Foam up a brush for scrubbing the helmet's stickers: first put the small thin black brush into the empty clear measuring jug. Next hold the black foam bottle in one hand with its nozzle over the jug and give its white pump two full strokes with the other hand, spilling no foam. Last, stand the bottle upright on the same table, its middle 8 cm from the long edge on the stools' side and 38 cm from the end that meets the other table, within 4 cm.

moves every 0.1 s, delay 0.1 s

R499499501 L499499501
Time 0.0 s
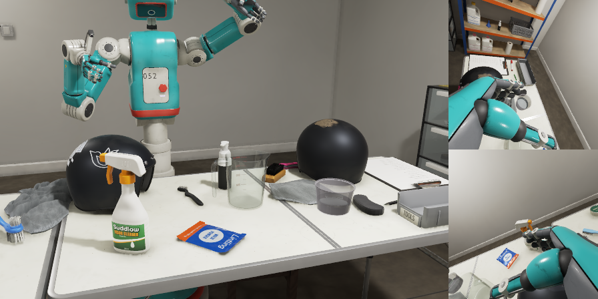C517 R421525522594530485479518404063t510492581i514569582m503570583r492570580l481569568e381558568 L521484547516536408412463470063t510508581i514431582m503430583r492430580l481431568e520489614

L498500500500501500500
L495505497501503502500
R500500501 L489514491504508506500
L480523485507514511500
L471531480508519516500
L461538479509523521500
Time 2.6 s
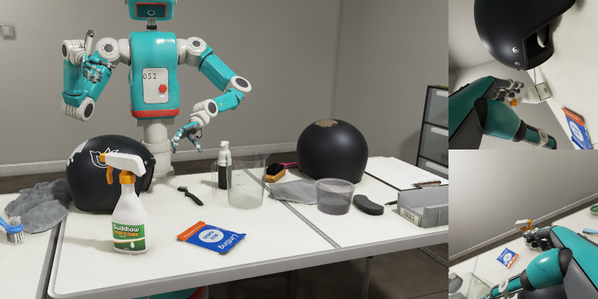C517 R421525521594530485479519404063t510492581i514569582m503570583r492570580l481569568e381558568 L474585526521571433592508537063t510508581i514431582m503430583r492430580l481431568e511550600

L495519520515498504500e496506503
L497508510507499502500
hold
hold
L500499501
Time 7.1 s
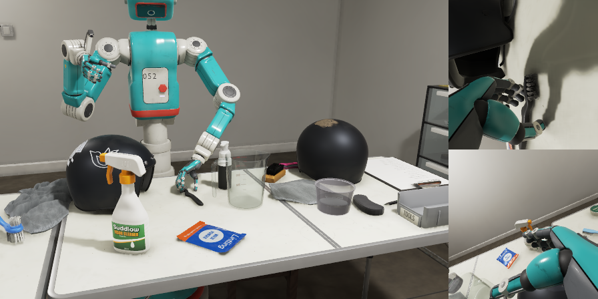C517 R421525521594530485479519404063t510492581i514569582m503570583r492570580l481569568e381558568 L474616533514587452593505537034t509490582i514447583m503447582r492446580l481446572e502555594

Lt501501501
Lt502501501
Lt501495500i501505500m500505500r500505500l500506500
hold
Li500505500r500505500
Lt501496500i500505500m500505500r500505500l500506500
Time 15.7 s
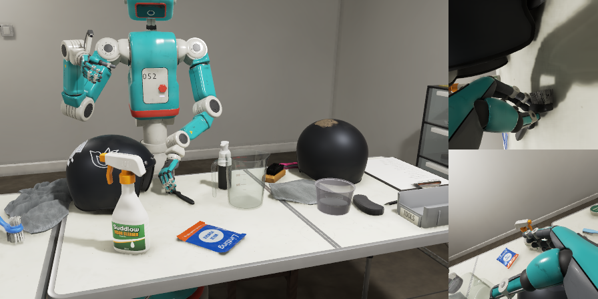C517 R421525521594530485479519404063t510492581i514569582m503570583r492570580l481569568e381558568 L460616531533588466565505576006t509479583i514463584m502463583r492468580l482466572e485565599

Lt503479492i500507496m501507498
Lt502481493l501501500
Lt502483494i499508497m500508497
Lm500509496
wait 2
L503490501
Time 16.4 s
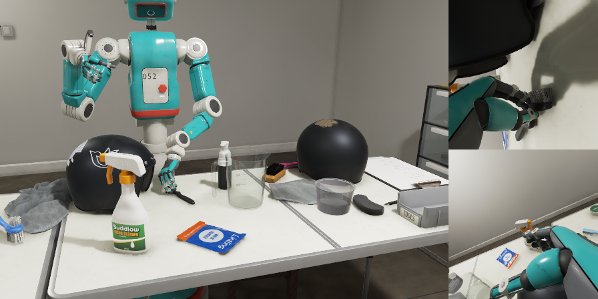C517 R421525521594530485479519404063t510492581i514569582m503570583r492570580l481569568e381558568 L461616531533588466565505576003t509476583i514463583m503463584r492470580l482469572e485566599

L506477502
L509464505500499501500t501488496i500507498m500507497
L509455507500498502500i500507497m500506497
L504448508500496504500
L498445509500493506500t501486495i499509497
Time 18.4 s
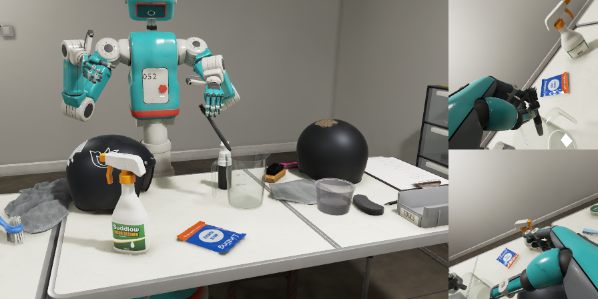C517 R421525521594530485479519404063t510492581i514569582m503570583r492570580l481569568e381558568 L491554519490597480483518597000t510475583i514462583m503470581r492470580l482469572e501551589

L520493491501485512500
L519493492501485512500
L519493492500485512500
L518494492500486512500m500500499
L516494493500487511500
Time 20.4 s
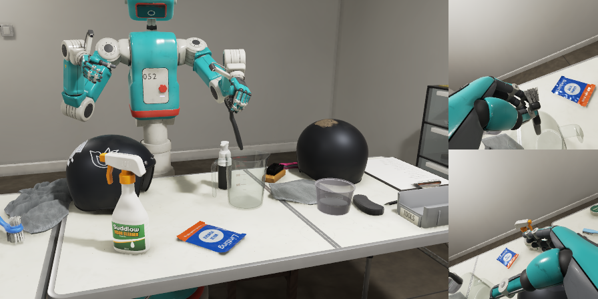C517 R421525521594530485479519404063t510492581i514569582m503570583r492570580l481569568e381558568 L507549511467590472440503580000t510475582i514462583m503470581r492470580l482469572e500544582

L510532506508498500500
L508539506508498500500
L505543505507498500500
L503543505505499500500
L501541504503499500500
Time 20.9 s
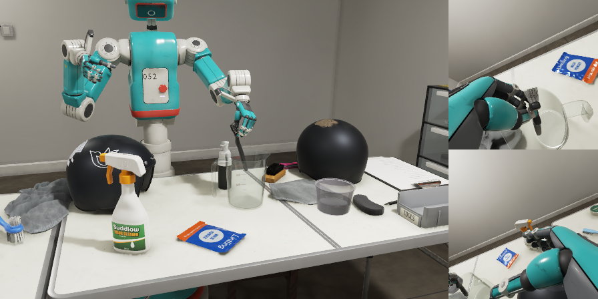C517 R421525521594530485479519404063t510492581i514569582m503570583r492570580l481569568e381558568 L511569513468593484437491577000t510475583i514462583m503471581r492470580l482469572e500547584

L500537504503499500500
L500532503
L500526502501500499500
L500519502
L499513503500500500500
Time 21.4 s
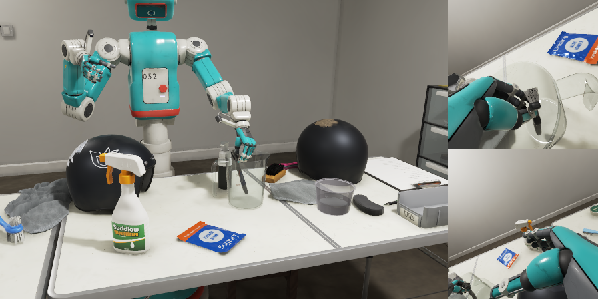C517 R421525521594530485479519404063t510492581i514569582m503570583r492570580l481569568e381558568 L511587514469594488436489576000t510475583i514462583m503471581r492470580l482469572e497550585

L499506502
L500502502
hold
hold
Lt501492498i499508497
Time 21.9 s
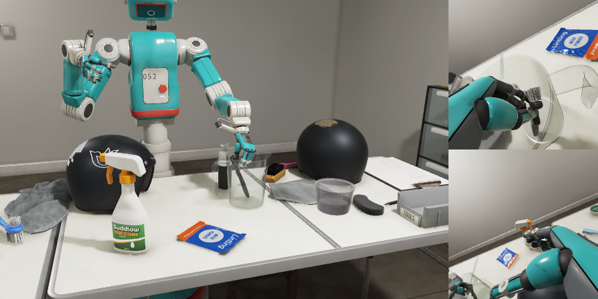C517 R421525521594530485479519404063t510492581i514569582m503570583r492570580l481569568e381558568 L511590514468594488436489576000t510475583i514462583m503471581r492470580l482469572e496550585

Lt500497499i499503499
Lt500501500i500499500m500499500r500499500l500499500
Lt500503500i500497500m500497500r500497500l500497500
Lt500505500i500495500m500494501r500494500l501497499
Lt500512499i500488499m500484502r499483500l499483500
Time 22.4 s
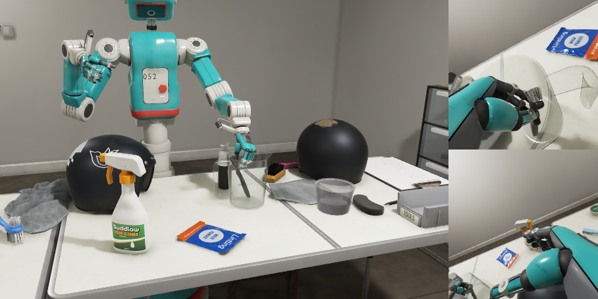C517 R421525521594530485479519404063t510492581i514569582m503570583r492570580l481569568e381558568 L511590514468594488436489576003t510477583i514460583m503469580r492469580l482468572e496551585

Lt500509499i500492499r500484501
Lt500506499i500496499m500488501r500489500
Lt500501500r500495500l500494500
hold
hold
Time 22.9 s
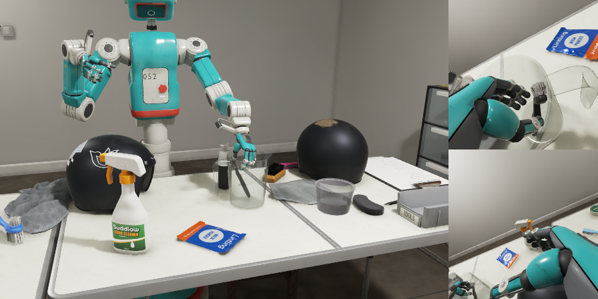C517 R421525521594530485479519404063t510492581i514569582m503570583r492570580l481569568e381558568 L511590514468594488436489576024t510486582i514452582m503453582r492452581l481451572e496551585

hold
R508500501497497502500 L502483502t500510500i500490501m500489501r500490500l501491500
R517501499493494505500 L504466502t500522499i500479500m500478500r500480500l500481495
R525501498490492507500 L506455501498499501500r500481500l500484496
R529502498489491507500 L507453499495498501500m500487499r500487499
R530502498488490508500 L506465496490496502500l500496498
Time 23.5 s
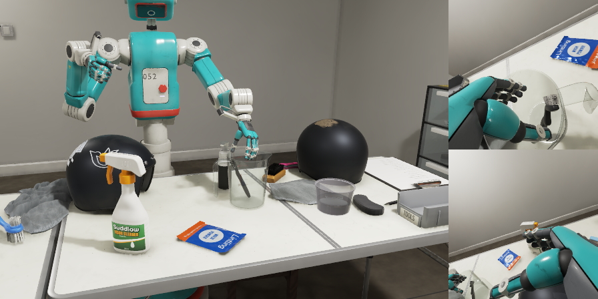C517 R427525521593535489485509402063t510492581i514569582m503570583r492570580l481569568e383558566 L513578514468594487436489576059t510503582i514434583m503435583r491435581l482436570e499549585

R530502498488490508500 L504480494485494503500
R530501498488490508500 L504488494483492504500
R531501499488489508500 L505491495483491504500
R531502498488489508500 L507491497483491504500
R530502498488490508500 L508491499483491503500
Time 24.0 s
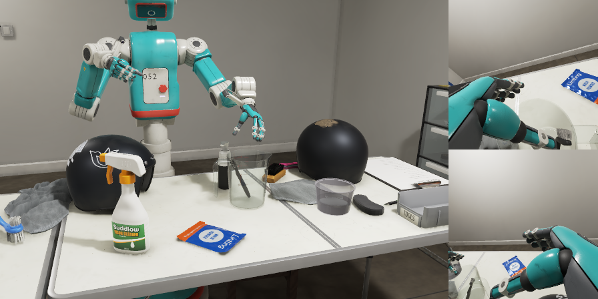C517 R444527519588547498505486401063t510492581i514569582m503570583r492570580l481569568e389556562 L516566510467585460428504569063t510508581i514431582m503430583r491430580l482432568e499551587

R530502498487490508500 L509492502483491503500
R530502498487490508500 L510493504483491503500
R530502499488490508500 L512494506483490503500
R530501499488489508500 L513494507484489503500
R530501498488489508500 L513496510484489503500
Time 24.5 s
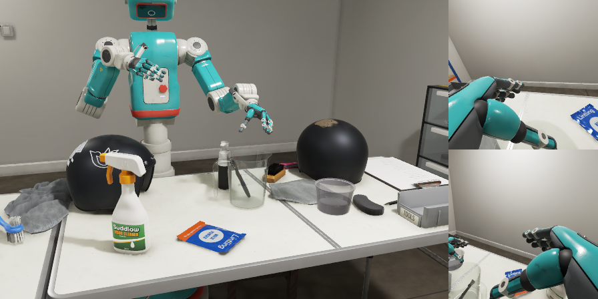C517 R460529518580559501526466410063t510492581i514569582m503570583r492570580l481569568e397552557 L522562510472566430416519552063t510508581i514431582m503430583r491430580l482432568e497557592

R529502498489490508500 L513498513484489502500
R526502499490492507500 L513501517484489502500
R522501500491493506500 L512505520484489502500
R517500500493494504500 L511509524484490501500
R513500500494495503500 L508515529483491500500
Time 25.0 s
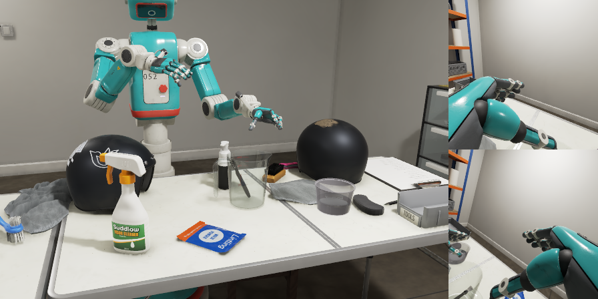C517 R475530517571570502546455424063t510492581i514569582m503570583r492570580l481569568e406547553 L529562516486541410407527526063t510508581i514431582m503430583r491430580l482432568e491563599

R507500500 L501523536483494500500
R501499501499499501500 L493529541485497500500
L485532541488502501500
L478533538491507501500
R499500501 L472533535494510503500
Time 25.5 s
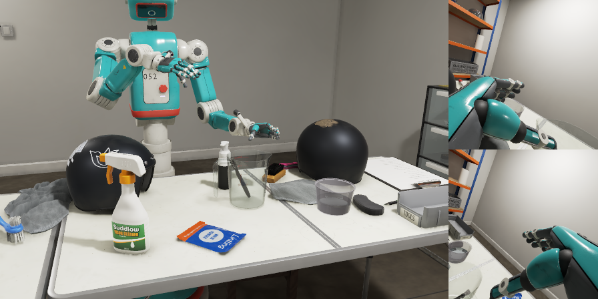C517 R479530516569573501552452429063t510492581i514569582m503570583r492570580l481569568e408545552 L529574535493515401406531511063t510508581i514431582m503430583r491430580l482432568e486570616

L469531534496512504500
L469527531497514505500
L471523528499514506500
L474519524500512506500
L479515519500509505500
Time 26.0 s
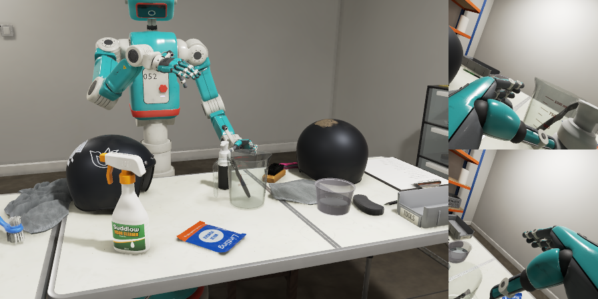C517 R479530516569573501552453429063t510492581i514569582m503570583r492570580l481569568e408545552 L513590552471506404408525530063t510508581i514431582m503430583r491430580l482432568e489568632

L488508511500505502500
hold
L499500501500501500500
L499499500
hold
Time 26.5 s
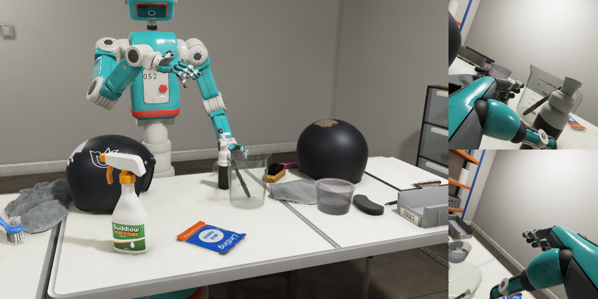C517 R479530516569573501552453429063t510492581i514569582m503570583r492570580l481569568e408545552 L507594557462505407410521538063t510508581i514431582m503430583r491430580l482432568e490567635

hold
hold
R498499502e497497498 L499499500
hold
L498499500
R498499501
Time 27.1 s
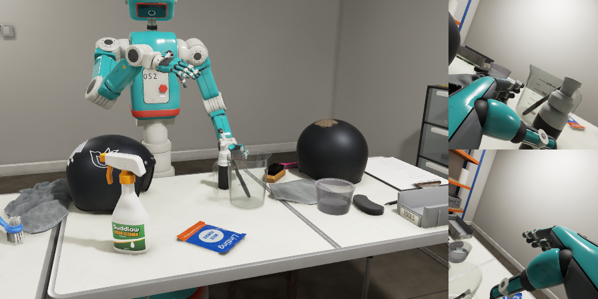C517 R479530517569573501552453429063t510492581i514569582m503570583r492570580l481569568e407544551 L507594557462505408410521538063t510508581i514431582m503430583r491430580l482432568e490567635

hold
hold
R499499501 L496503491
L492507481
L489509474
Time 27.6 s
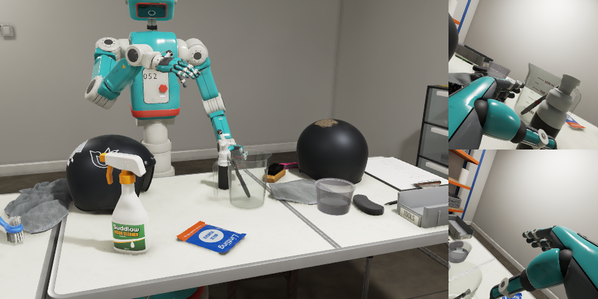C517 R478530517569573501552453429063t510492581i514569582m503570583r492570580l481569568e407544551 L506595554462505407410521538063t510508581i514431582m503430583r491430580l482432568e490567634

L487508471
L487506473
L489503477
L491502482
L494501487
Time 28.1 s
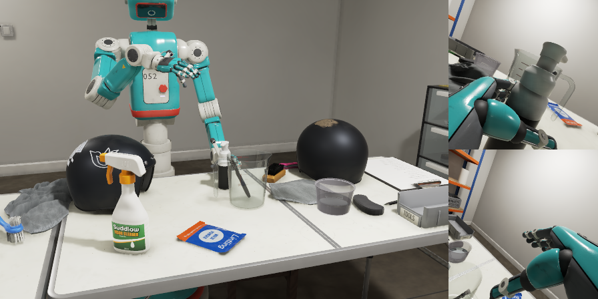C517 R478530517569573501552453429063t510492581i514569582m503570583r492570580l481569568e407544551 L500599540462505408410521538063t510508581i514431582m503430583r491430580l482432568e486570619

L497500494
hold
L499499501
hold
Lt501493501i500502500m500505500r500505500l500504502
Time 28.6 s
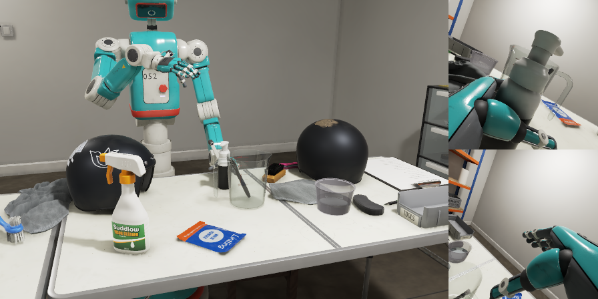C517 R478530517569573501552453429063t510492581i514569582m503570583r492570580l481569568e407544551 L499599537462505408410521538063t510508581i514431582m503430583r491430580l482432568e485570614

Lt503483501i500505501m500515500r500513501l500509504
Lt504474501i500517503m500518501r500520501l498514505
Lt504467497i501521501m499515501r499519500l497519504
Lt503471495i501521500m500519495r500519497l499519502
Lt500496499i500521498m500518493r501519494l503517499
